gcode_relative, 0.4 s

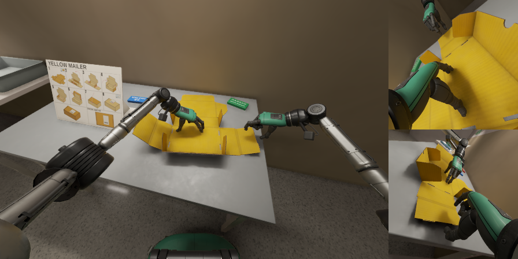R 545 -273 826, 12 28 -95, 37 88 31, 43, tips 15 7 118, 14 86 120, 6 44 74, -10 40 66, -21 39 59. L 595 23 794, 2 -5 -100, 0 100 -5, 96, tips 15 16 120, 24 -106 124, 7 -107 126, -10 -40 66, -21 -39 59. Base. Head 0 38. Camera 148 2 1271, 69 0 -73, 0 -100 0

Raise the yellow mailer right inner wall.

T1 G91 G1 X-1.1 Y25.6 Z-13.4 A2.1 B-0.9 C0.8 S42.2
